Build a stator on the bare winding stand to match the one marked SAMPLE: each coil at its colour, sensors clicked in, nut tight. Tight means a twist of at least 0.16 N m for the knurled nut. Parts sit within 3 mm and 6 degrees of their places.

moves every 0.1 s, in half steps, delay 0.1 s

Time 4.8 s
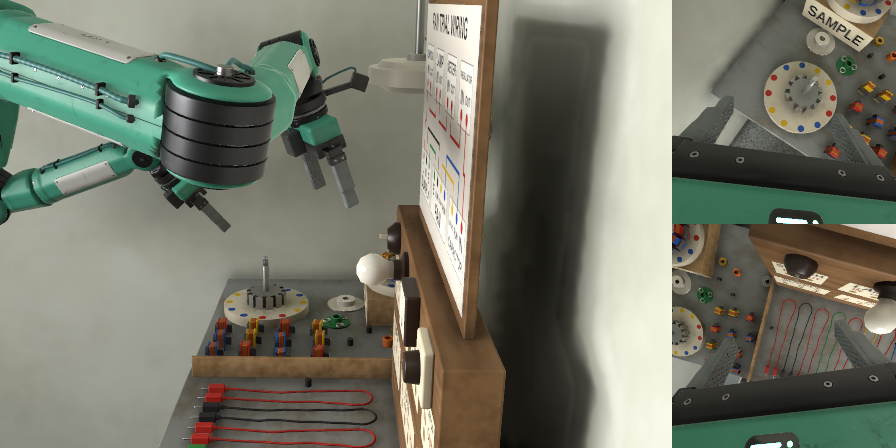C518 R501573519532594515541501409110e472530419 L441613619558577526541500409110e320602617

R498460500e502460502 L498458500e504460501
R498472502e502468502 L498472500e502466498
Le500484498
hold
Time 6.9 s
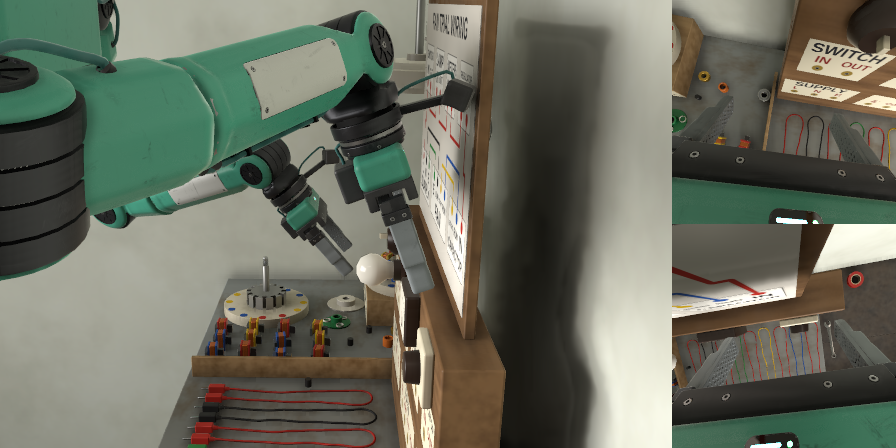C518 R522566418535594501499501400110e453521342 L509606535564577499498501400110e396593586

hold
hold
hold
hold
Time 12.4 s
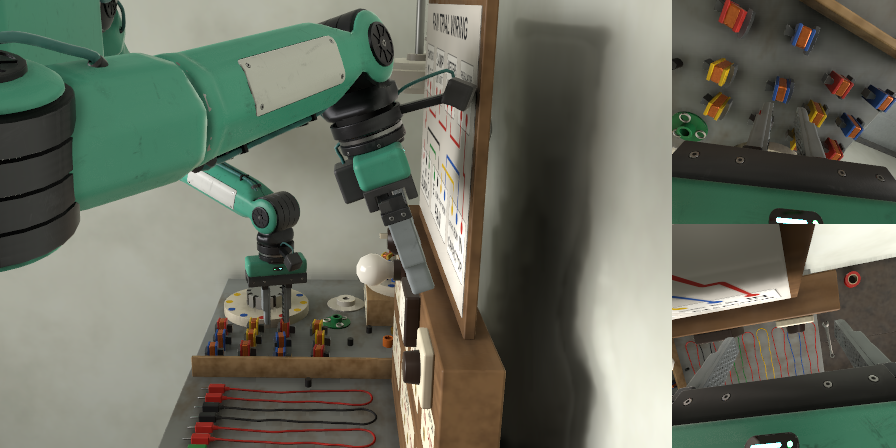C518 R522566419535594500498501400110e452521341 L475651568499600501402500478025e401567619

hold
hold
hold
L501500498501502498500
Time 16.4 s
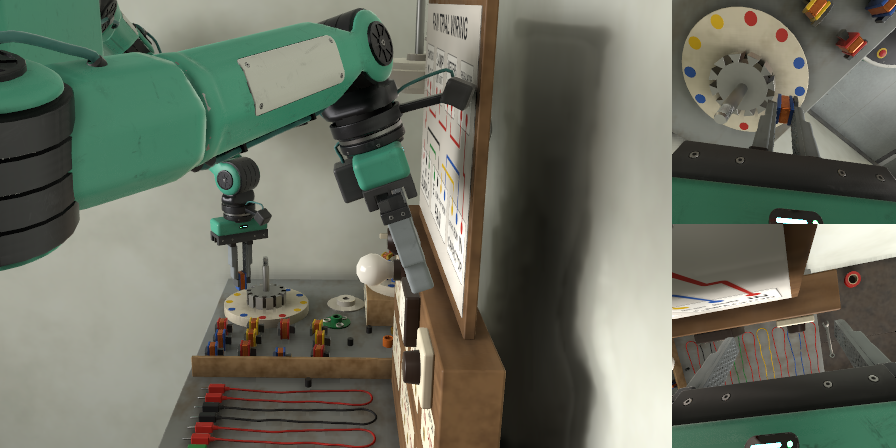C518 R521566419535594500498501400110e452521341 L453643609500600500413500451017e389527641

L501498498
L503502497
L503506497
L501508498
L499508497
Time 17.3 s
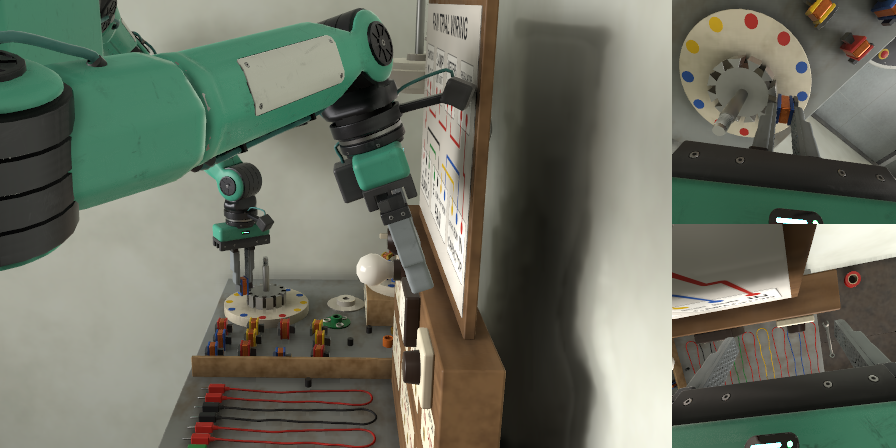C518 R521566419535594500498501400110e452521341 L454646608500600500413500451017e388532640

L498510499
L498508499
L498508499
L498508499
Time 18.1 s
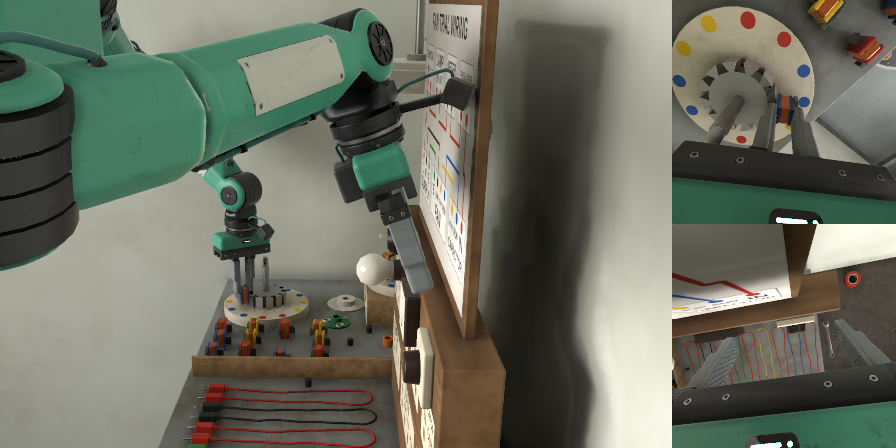C518 R521566419535594500498501400110e452521341 L454651608500600500413500451017e387537638

hold
hold
hold
L498498499
L498498499502500501510
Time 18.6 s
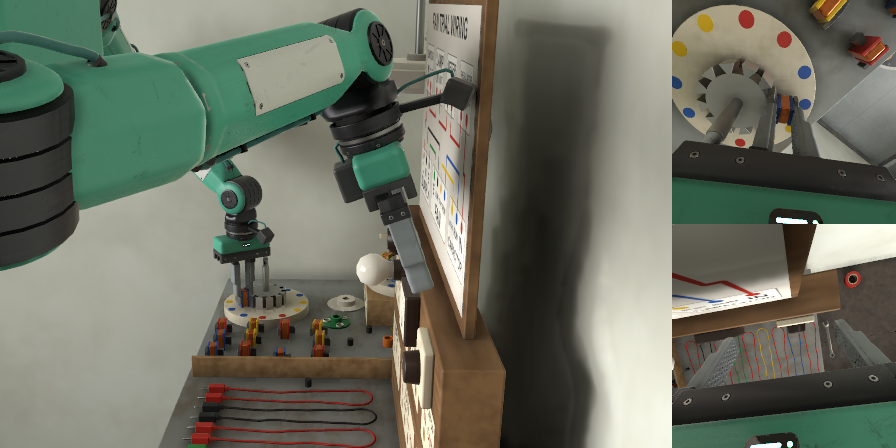C518 R521566419535594500498501400110e452521341 L454652608500600500413500451017e387538637

L500498500502500501508
L501498503
L499492497
L496482488501504498500
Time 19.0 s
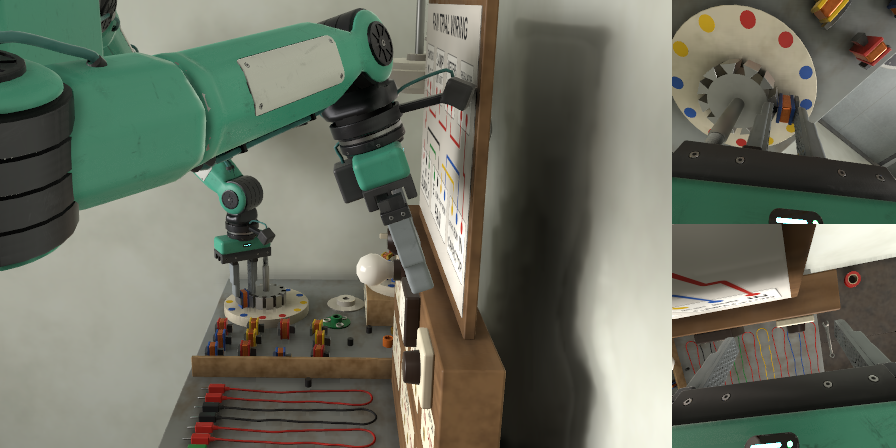C518 R521566419535594500498501400110e452521341 L454652609499600501413500451025e387539637

L490482464501512498500
L486488437500520500500
L482494407499530502500
L477498388500538500500
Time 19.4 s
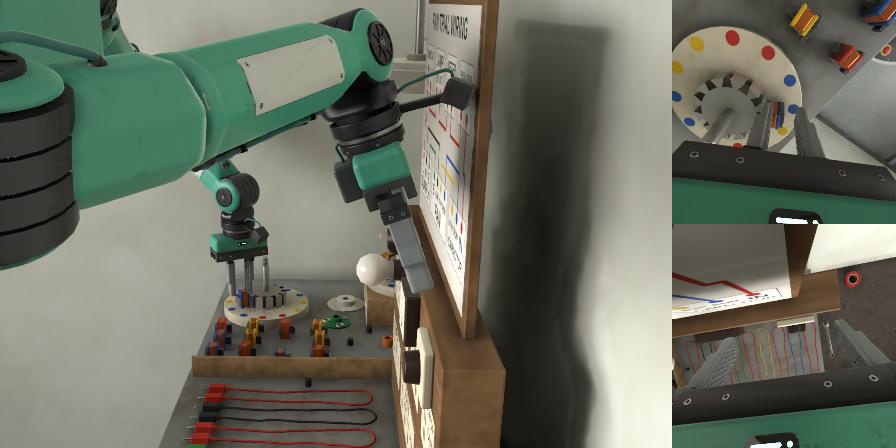C518 R521566419535594500498501400110e452521341 L453650601500600501409501459025e387539637

L476500386500538500500
L479500393498536499500
L484504419498528499500
L488512448500518500500
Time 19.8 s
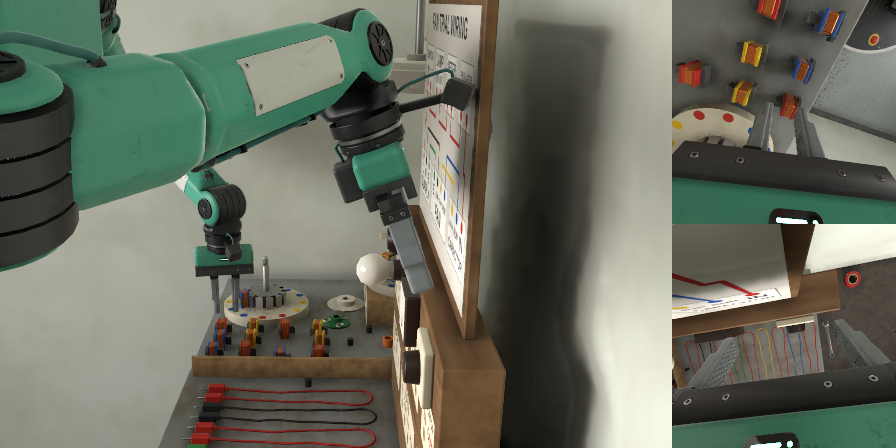C518 R521566419535594500498501400110e452521341 L449650577500600501401500486025e386550631

L493512474
L497504492500502500500
hold
hold
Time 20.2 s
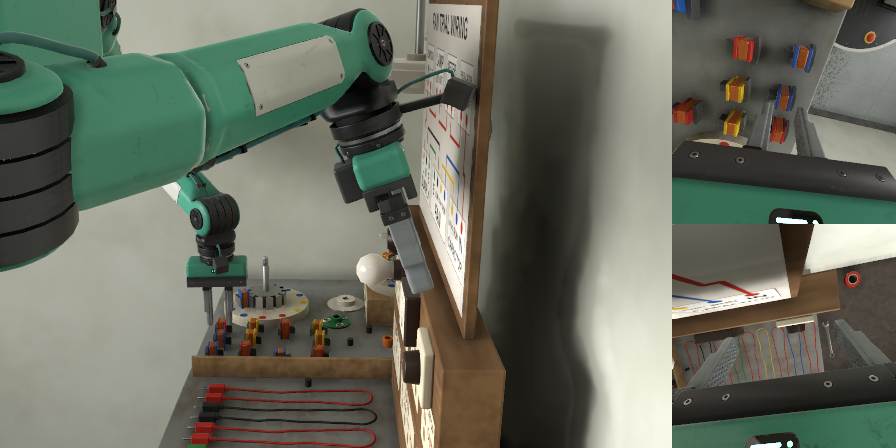C518 R521566419535594500498501400110e452521341 L447652570500600501400500495025e386555628

L499502497
L501506496499502502500
L501510496
L500512496498502499500
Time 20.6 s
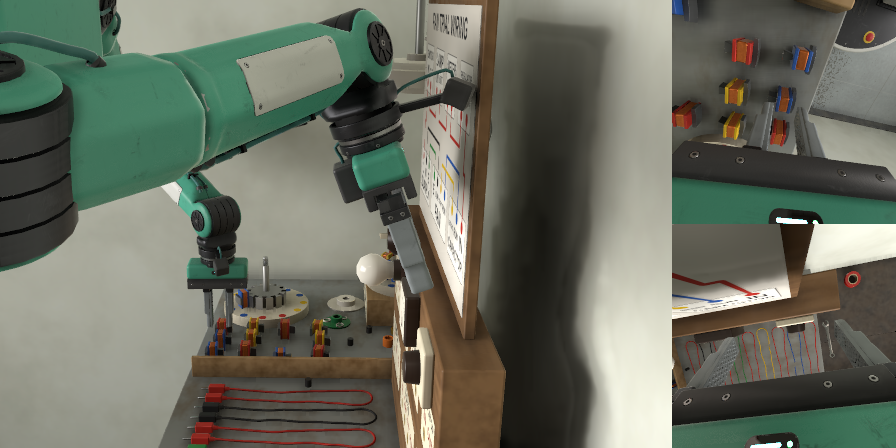C518 R521566419535594500498501400110e452521341 L448653569499600501400499495025e387556628

L499516497
L498518499
L498516499
L498514499
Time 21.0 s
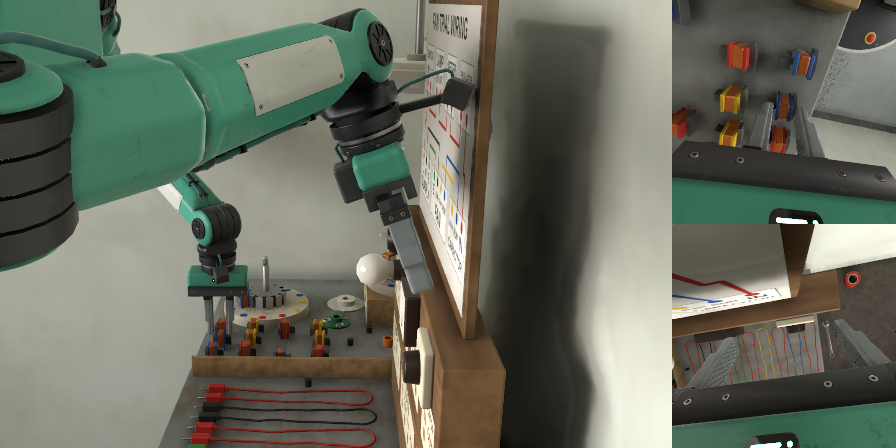C518 R521566419535594500498501400110e452521341 L448657569500600500400500496025e387558626

hold
L498504499500500500482
hold
hold
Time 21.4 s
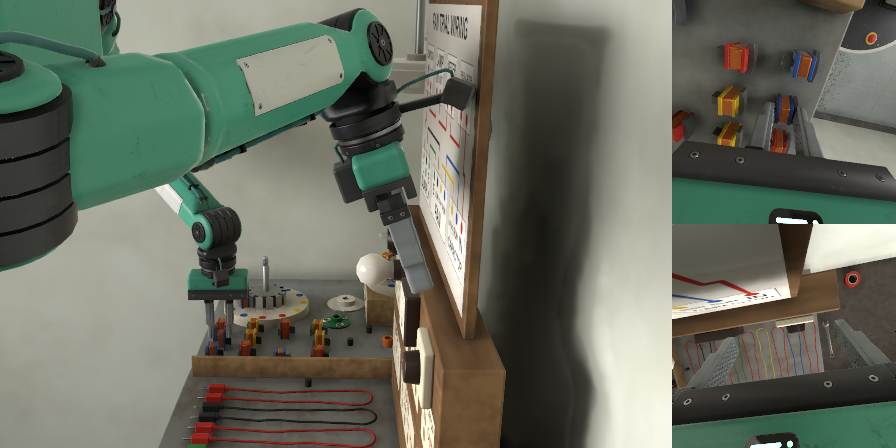C518 R521566419535594500498501400110e452521341 L448658569500600500400500496017e387559625

L497504501
L497502501
L497490501
L500474506500494500500
L507444526500478500500e496466522
L515424551500460500500e493444534
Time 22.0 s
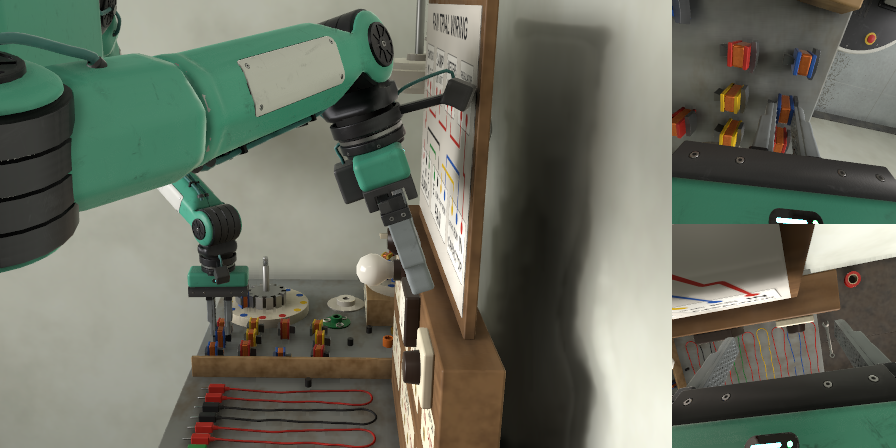C518 R521566419535594500498501400110e452521341 L448656570500600500400500494017e387558627

L523428580502434501500
L531446602501414503500
L534470607500410500500
L532492600500418500500
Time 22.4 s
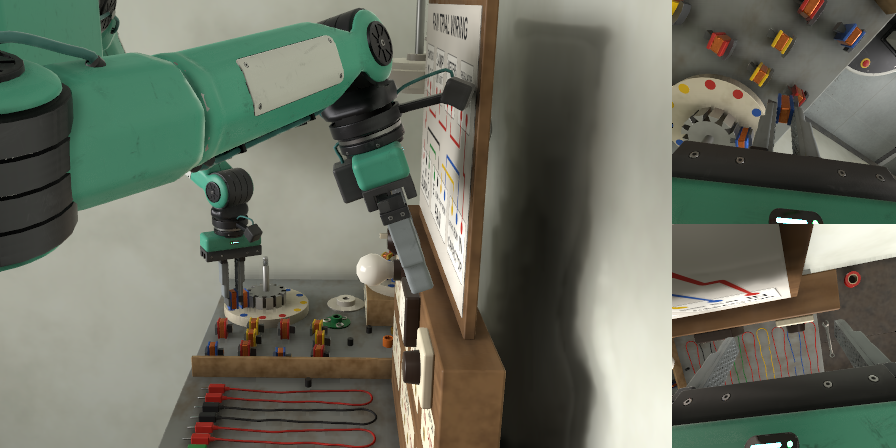C518 R521566419535594500498501400110e452521341 L453641586499600500414499449017e385544634

L521508574502440501500e487506495
L511516545503464499500e489520489
L504512519503482499500
hold
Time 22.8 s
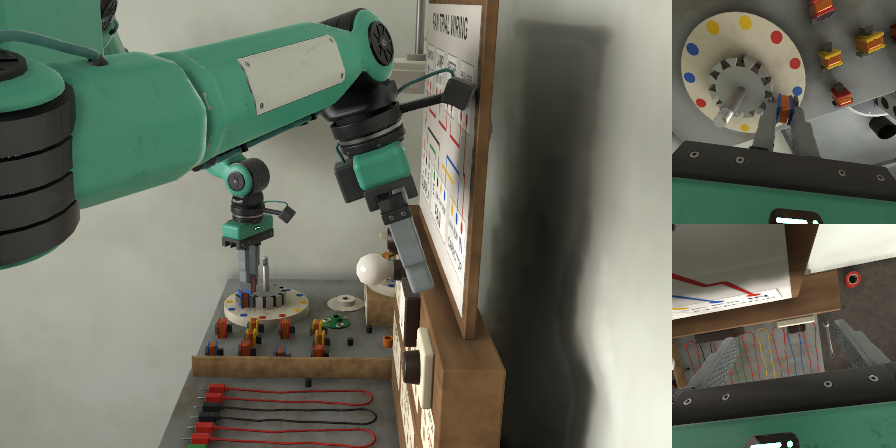C518 R521566419535594500498501400110e452521341 L458642603499600500447499415017e383542635

hold
L496498499
hold
L498500499
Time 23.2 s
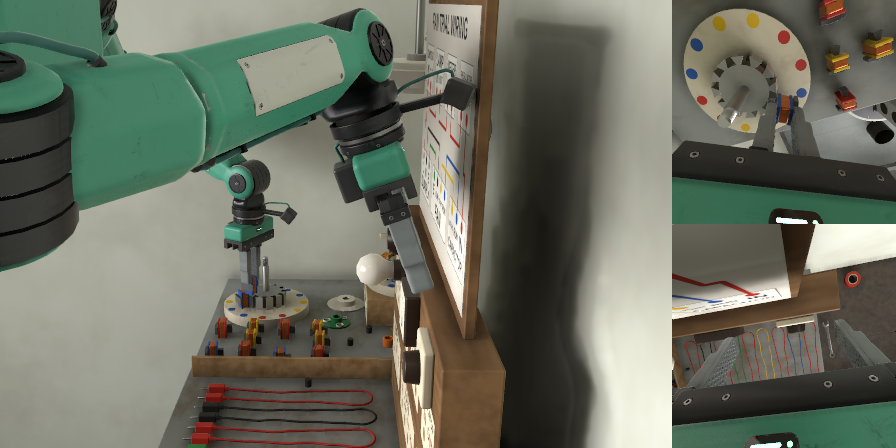C518 R521566419535594500498501400110e452521341 L458643604499600500449500414017e382543635

L499504497500502500500
L497506497
L496508499
L498510499
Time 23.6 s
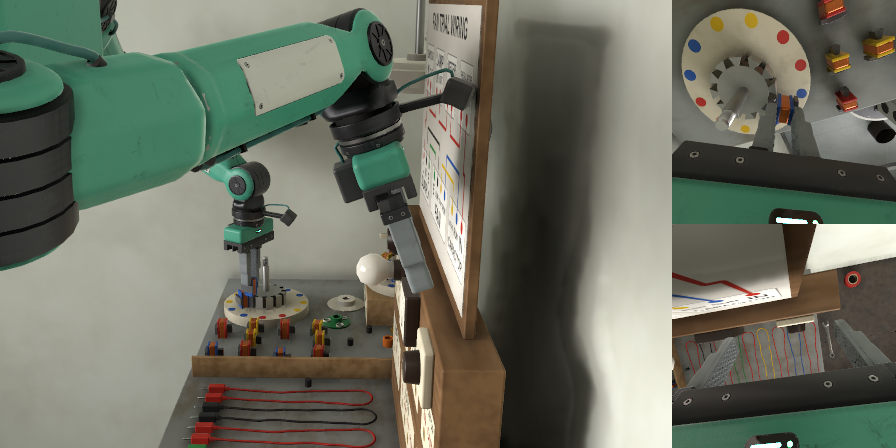C518 R521566419535594500498501400110e452521341 L458644603499600500448500414017e382543634

L498510499
L498508499
L498508499
L498508499
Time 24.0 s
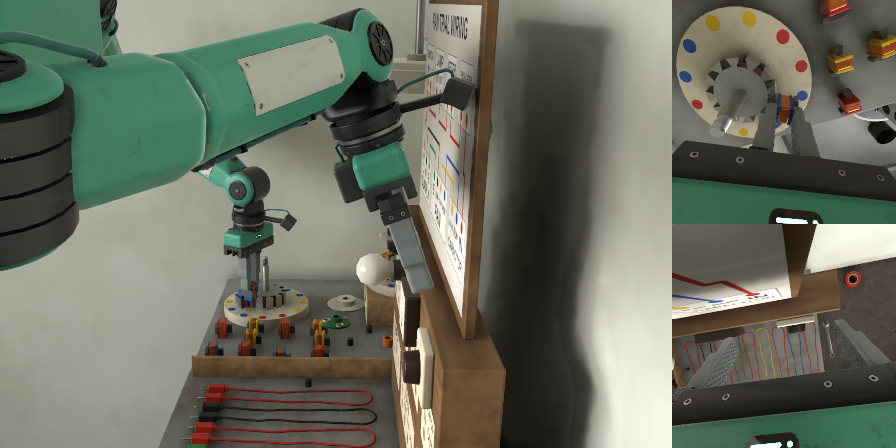C518 R521566419535594500498501400110e452521341 L458647603499600500448500414017e382545633

L498508499
L498510499
L498510499
L498508499
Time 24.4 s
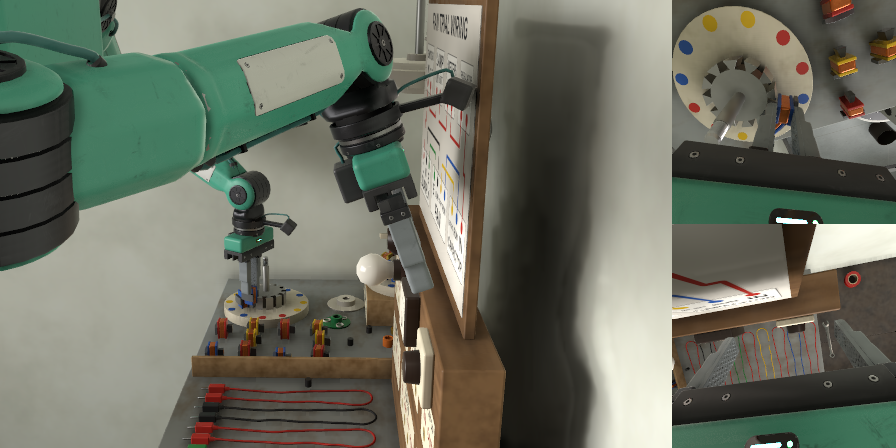C518 R521566419535594500498501400110e452521341 L458649603499600500448500414017e382547632

L496508499
L496510499
L497510501
L497506501500500500500
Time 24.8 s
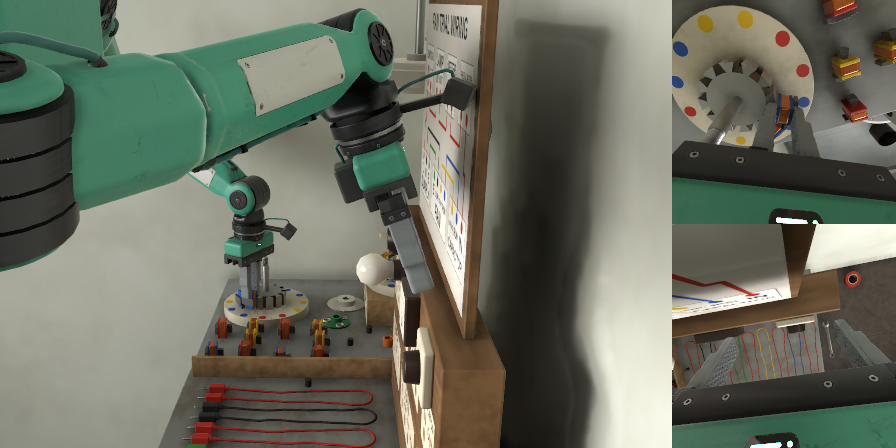C518 R521566419535594500498501400110e452521341 L458652603499600500448500414017e382549631

hold
hold
L497498497500500500510
L496498494500500500508
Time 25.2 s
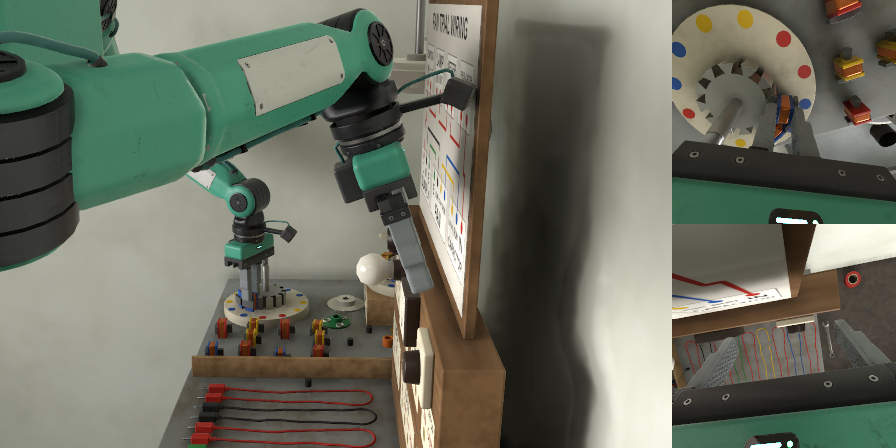C518 R521566419535594500498501400110e452521341 L458653603499600500448500414017e382550631

L501490492500504500500
L507482488500514500500
L520484476500534500500
L535492460500554500500
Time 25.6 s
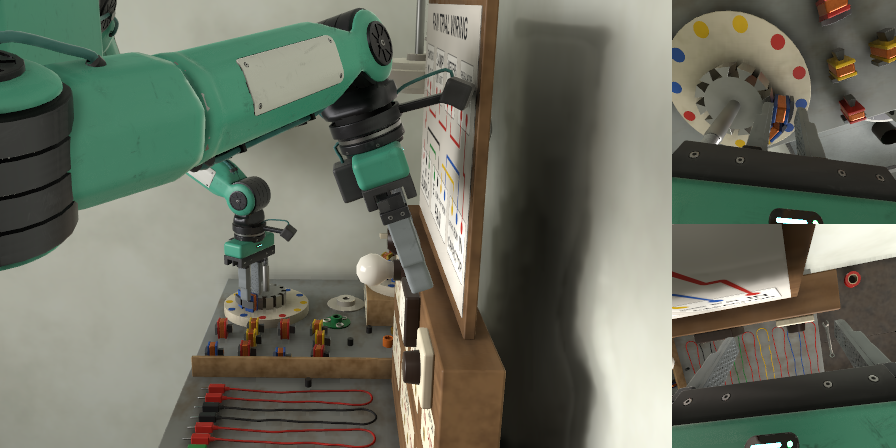C518 R521566419535594500498501400110e452521341 L459651602500600500444500417025e383549631

L550494442500576500500
L558496432500590500500
L558498434498586499500
L549500444499576497500
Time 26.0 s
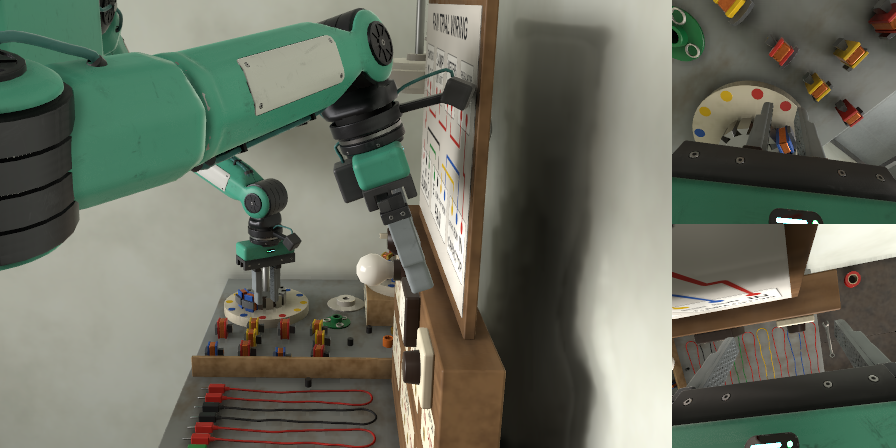C518 R521566419535594500498501400110e453521341 L469650590499600500409499459025e394555629

L532506461501554498500
L518512477500532500500
L509510488500516500500
hold
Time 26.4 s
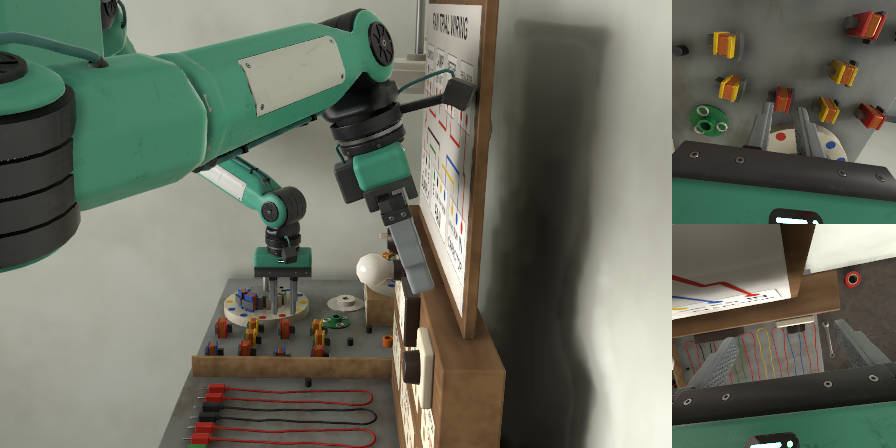C518 R521566419535594500498501400110e452521341 L478651581499600500400499501025e403560625

L498498499
hold
hold
L497506503
L496512505
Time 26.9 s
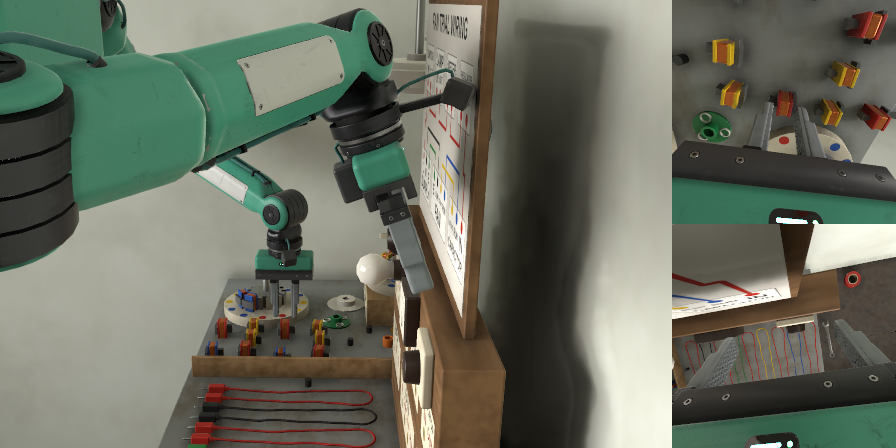C518 R521566419535594500498501400110e452521340 L478652581499600500400499503025e403561625

L497518503
L497520501
L498516499
L498512499
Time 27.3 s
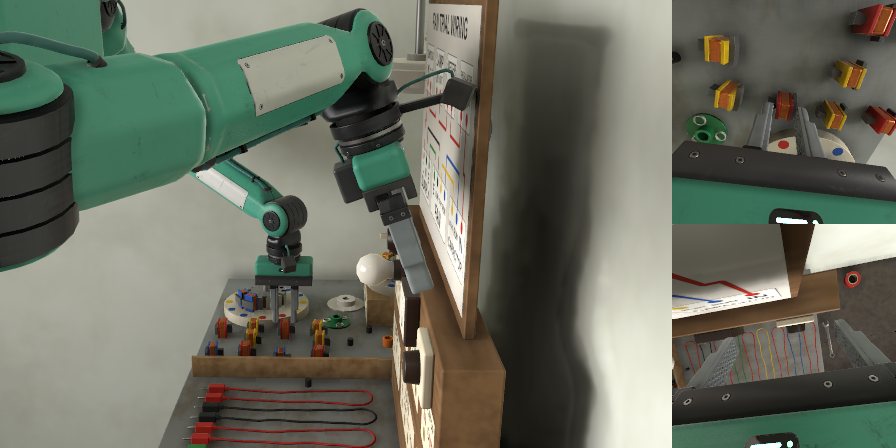C518 R521566419535594500498501400110e452521341 L478656581499600500400499502025e403562624

L498508499
L498502499501500498482
L498502499
hold
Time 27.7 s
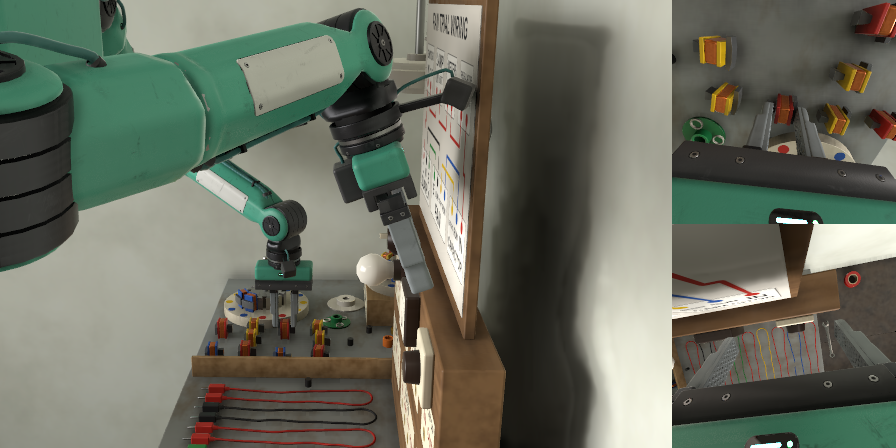C518 R521566419535594500498501400110e452521341 L478658581500600501400500502025e403563623

hold
hold
hold
hold
hold
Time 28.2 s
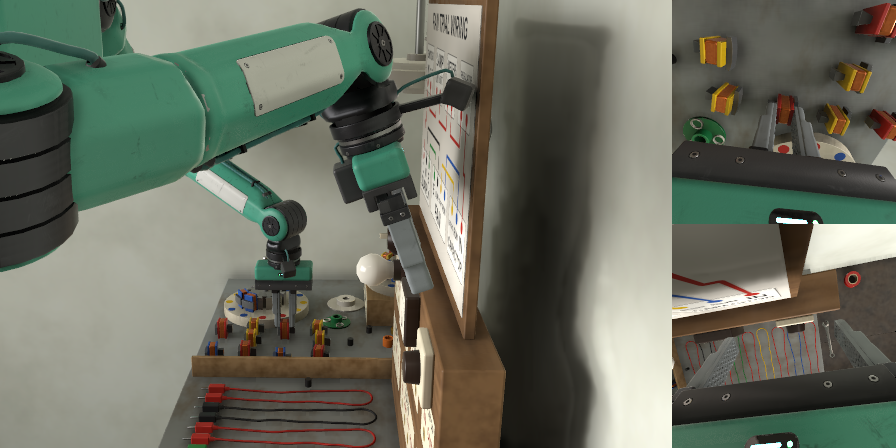C518 R521566419535594500498501400110e452521341 L478658581500600501400500502017e403563623

L497500501
L497488503498496499500
L493472506500488500500
L488446515500466500500
L482432523500442500500e470470523
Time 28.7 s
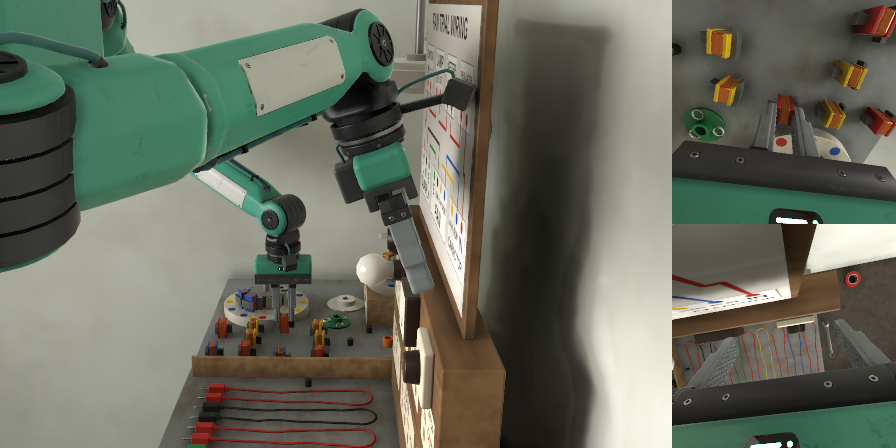C518 R522566419535594500498501400110e452521341 L477654582500600500400500495017e402561624

L476442534500418500500e460474519
L471464542499400502500e455482511
L469482546499394502500e452492503
L469494546500394500500
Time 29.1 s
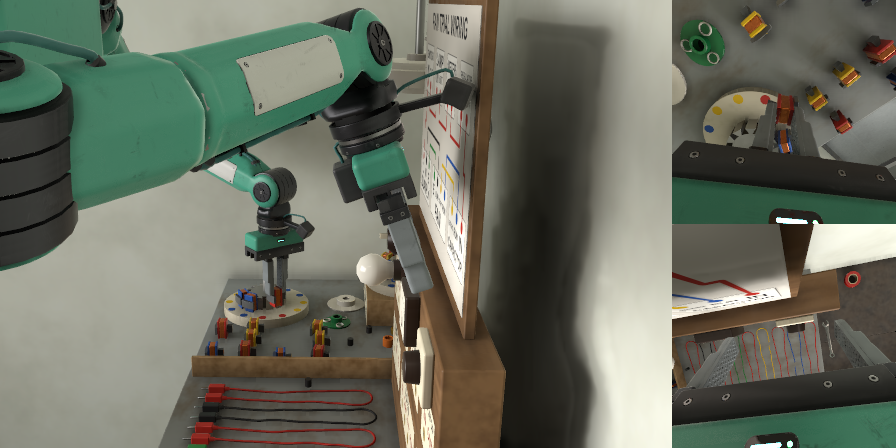C518 R521566419535594500498501400110e452521340 L472643591500600500425500434017e394555629

L472500540500400500500
L475502537500410500500
L481510527502436501500
L488518515502462501500
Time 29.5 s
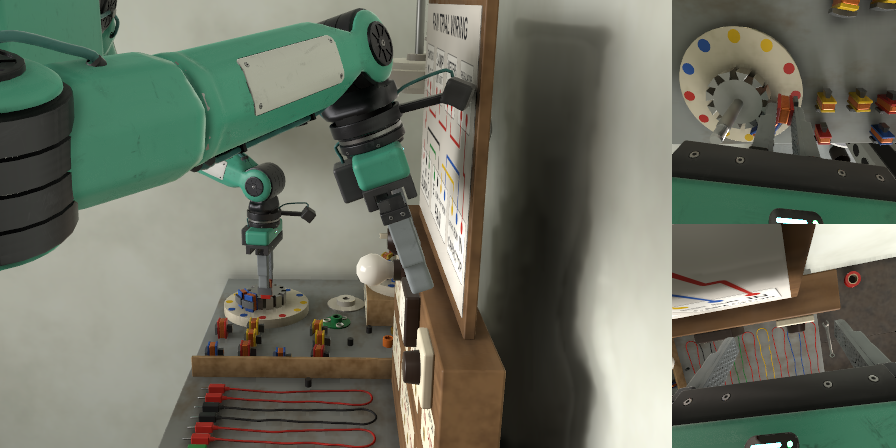C518 R521566419535594500498501400110e452521341 L466644600500600500486500401017e383555627

L493512506500482500500
L496502500500494500500
L498498499
hold
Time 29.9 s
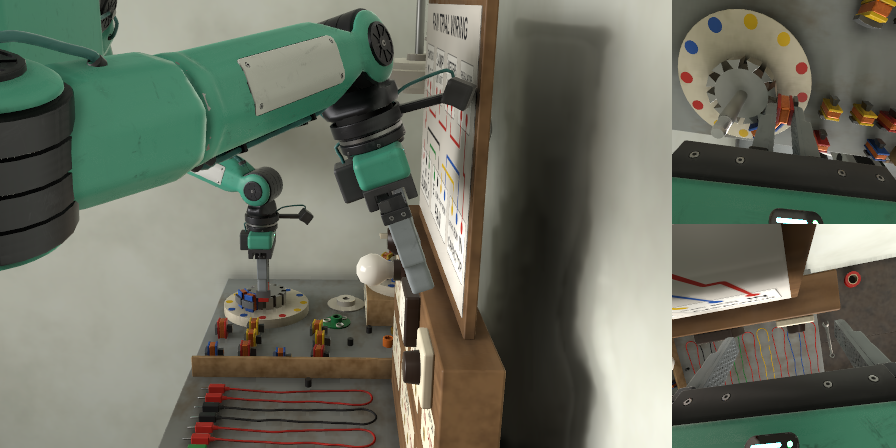C518 R521566419535594500498501400110e452521341 L465646601499600500499500400017e381558625

L498498499
L496502499500502500500
L496506499
L498508499
L498508499
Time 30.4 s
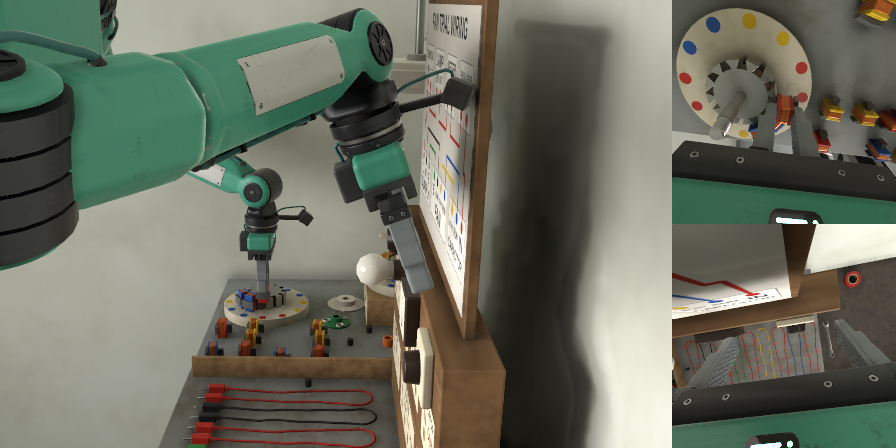C518 R521566419535594500498501400110e452521341 L465647601499600500498500400017e381558625

L498508499
L498508499
L498510499
L498510499
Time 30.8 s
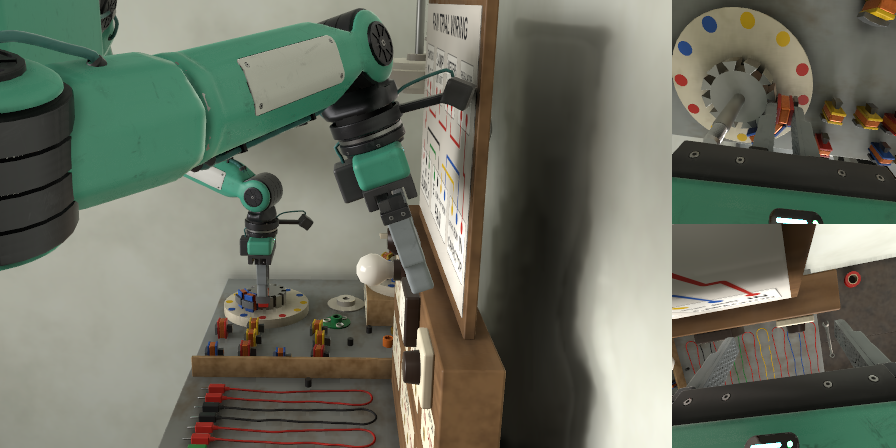C518 R521566419535594500498501400110e452521341 L465649601499600500498500400017e381559624

L498508499
L498508499
L498506499
L498502499
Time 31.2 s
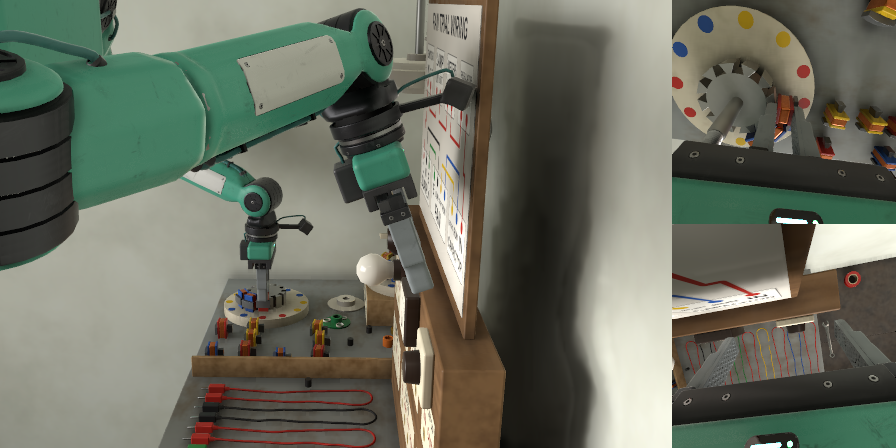C518 R521566419535594500498501400110e452521341 L465652601499600500498500400017e381561623

hold
hold
L498498499500500500510
L499498497500500500508
L499488497500502500500
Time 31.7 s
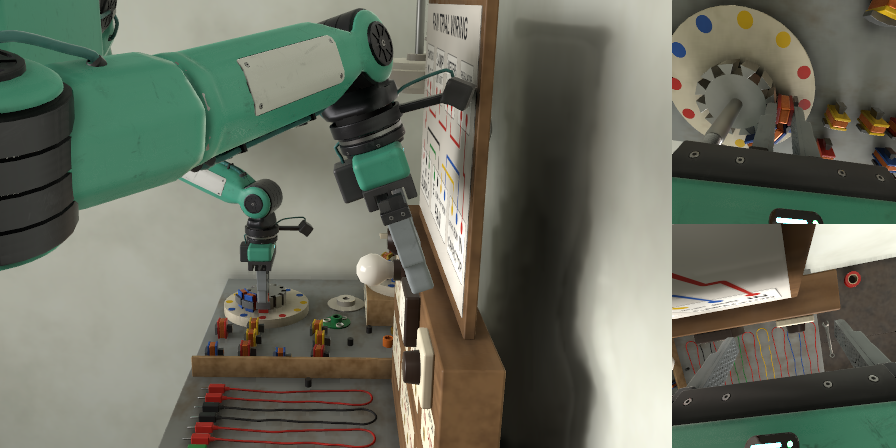C518 R521566419535594500498501400110e452521341 L465653601499600500498500400020e381561623

L500476494500506500500
L510472480500520500500
L521478461500538500500
L537486437500564500500
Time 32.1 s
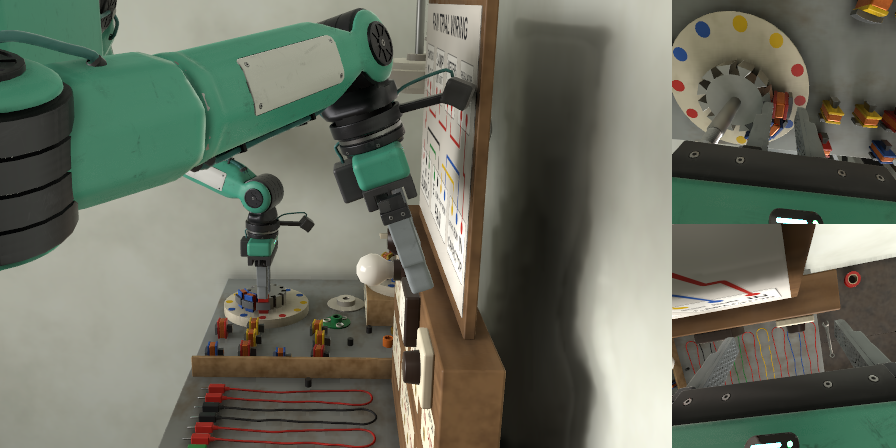C518 R521566419535594500498501400110e452521341 L466649599499600500491500400025e383560624

L548494420500584500500
L556498410500592500500
L558498405501598498500
L556498404498600499500
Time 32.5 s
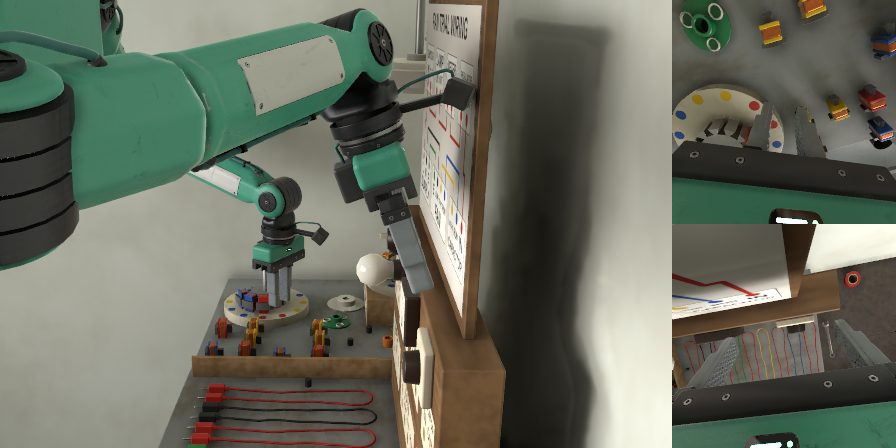C518 R521566419535594500498501400110e452521341 L477647583499600500437500423025e397564622

L556498406498598499500
L551504412500590500500
L544514425500578500500
L532520446498556499500
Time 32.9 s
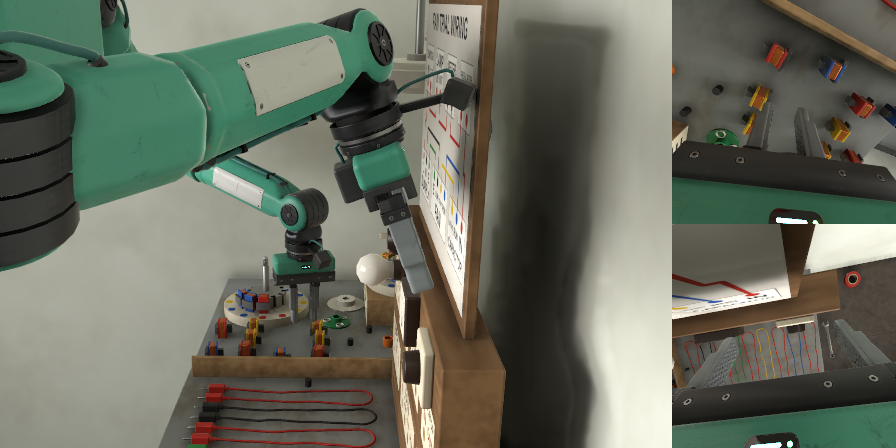C518 R521566419535594500498501400110e452521341 L490647562499600501401499485025e415570615

L517522466499534497500
L506514485501516498500
hold
hold
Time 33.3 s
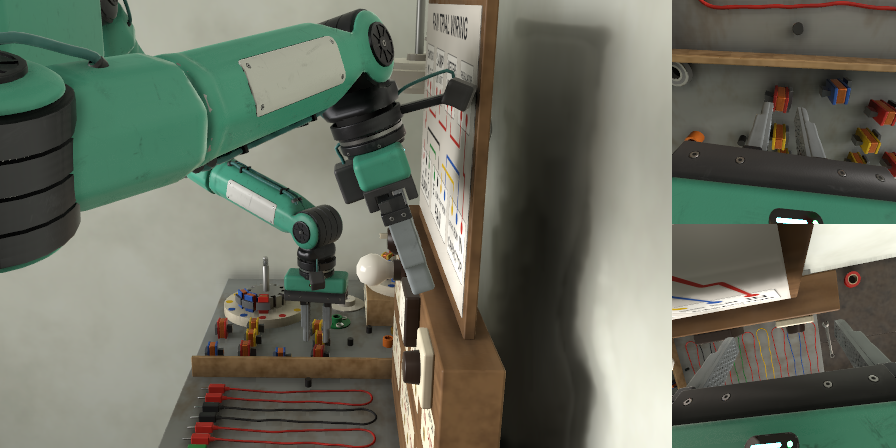C518 R521566419535594500498501400110e452521340 L495652553500600501401500516025e422573609

hold
hold
hold
L501500498
L503504497498498499500
